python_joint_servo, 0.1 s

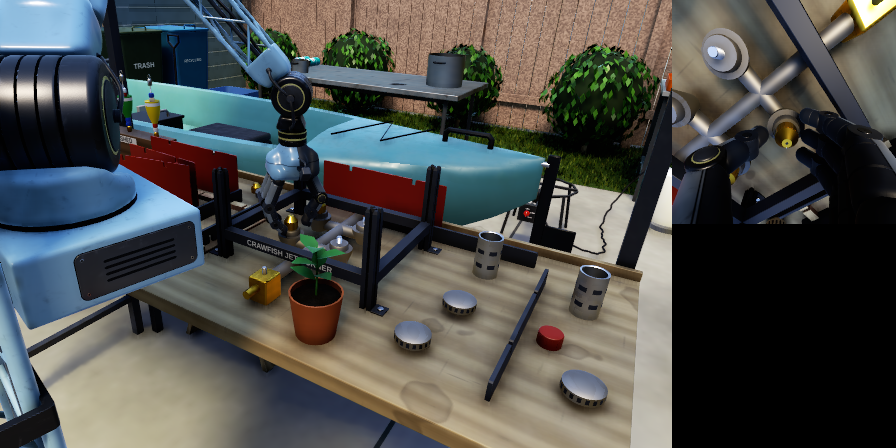R joints -61 51 -53 127 71 42 162, 545 148 92, 0 1 -100, -89 45 1, 43, tips 0 -33 176, 30 28 178, 0 33 178, -30 29 178. Torso joints 668. Base. Camera -96 -614 544, 65 63 -42, 71 -71 3
arm.servo_j([-1.056, 0.897, -0.930, 2.213, 1.241, 0.734, 2.831])
arm.gripper.move(0.043)
arm.move_thumb(0.000, -0.033, 0.176)
arm.move_index(0.030, 0.028, 0.178)
arm.move_middle(0.000, 0.033, 0.178)
arm.move_ring(-0.030, 0.029, 0.178)
torso.move(0.668)
base.move(0.000, 0.000, 0.000)

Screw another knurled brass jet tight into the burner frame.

arm.servo_j([-1.050, 0.892, -0.921, 2.212, 1.235, 0.727, 2.723])
arm.gripper.move(0.039)
arm.move_thumb(0.000, -0.032, 0.176)
arm.move_index(0.030, 0.030, 0.178)
arm.move_middle(0.000, 0.030, 0.178)
arm.move_ring(-0.030, 0.030, 0.178)
